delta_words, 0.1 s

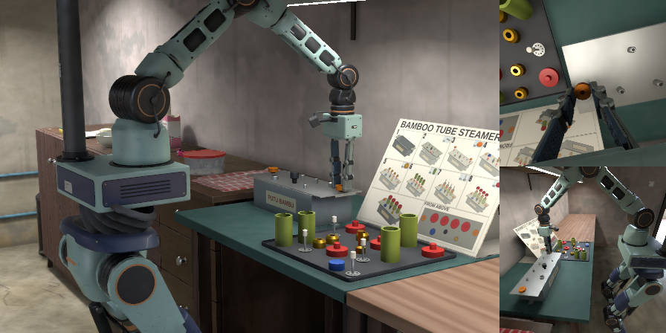R 241 384 1933, 0 100 0, -55 0 84, 30. Base. Camera 1283, 0 17 98, 100 1 0

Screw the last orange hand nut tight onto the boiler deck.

R right 0 ccw 5 close 5 B500500500
